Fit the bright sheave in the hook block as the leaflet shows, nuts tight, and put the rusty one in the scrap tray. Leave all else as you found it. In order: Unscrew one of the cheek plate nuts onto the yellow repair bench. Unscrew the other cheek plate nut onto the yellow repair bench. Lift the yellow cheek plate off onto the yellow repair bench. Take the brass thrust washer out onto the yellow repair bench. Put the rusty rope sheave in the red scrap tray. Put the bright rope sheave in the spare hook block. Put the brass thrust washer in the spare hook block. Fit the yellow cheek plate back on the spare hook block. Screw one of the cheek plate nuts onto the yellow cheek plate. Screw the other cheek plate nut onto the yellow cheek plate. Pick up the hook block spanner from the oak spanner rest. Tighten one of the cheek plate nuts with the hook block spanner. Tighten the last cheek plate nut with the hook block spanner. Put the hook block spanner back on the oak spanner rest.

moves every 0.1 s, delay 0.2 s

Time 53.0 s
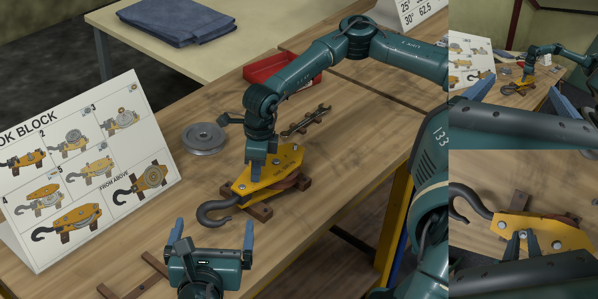C539 R520731506500600500493500600016e577664554 L495683426513507599599493488110e552716358

R498500497501445500500
R499500496501445500500
R499500496500445500500
R499500496500445500500
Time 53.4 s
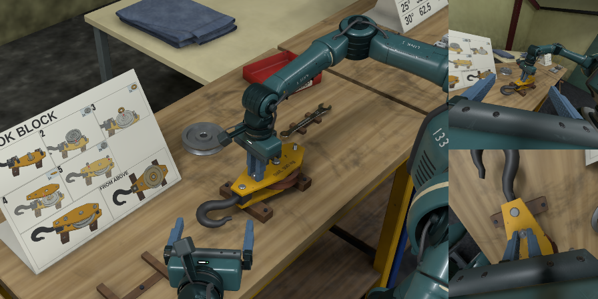C539 R519731506500600500421500561016e576664554 L495683426512507599599493488110e552716358

R499500496500445499500
R500501495500445499500
R500501495500445500500
R501501495500445499500
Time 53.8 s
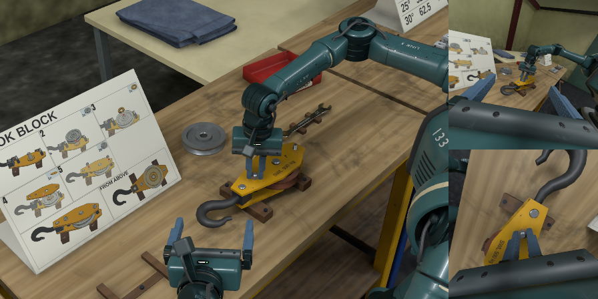C539 R519731506500600500402500483016e576665554 L495683426512507599599493488110e552716358

R501501496500445499500e498500498
R501501496500445499500e499499499
R502501496501445499500
R502501496501445499500
